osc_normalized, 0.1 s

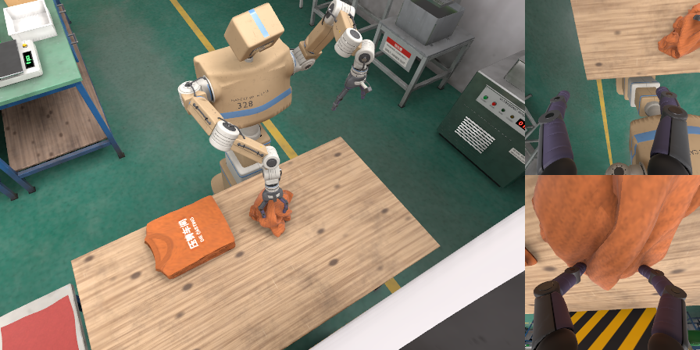R 528 -134 893, 33 -8 -94, 22 98 0, 79, tips 0 -48 146, 0 48 146. L 374 289 1262, 0 0 -100, 0 -100 0, 126, tips 0 75 146, 0 -74 147. Base. Camera 1070 -492 2178, -49 26 -83, 46 89 1

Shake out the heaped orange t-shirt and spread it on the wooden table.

[0.000, 0.001, -0.007, 0.000, 0.000, 0.000, -0.26, 0.000, 0.000, 0.000, 0.000, 0.000, 0.000, -0.002, 0.001, 0.000, 0.000, 0.000, 0.000, -1.00, 0.000, 0.000, 0.000, 0.000, 0.000, 0.000, 0.000, 0.000, 0.000]
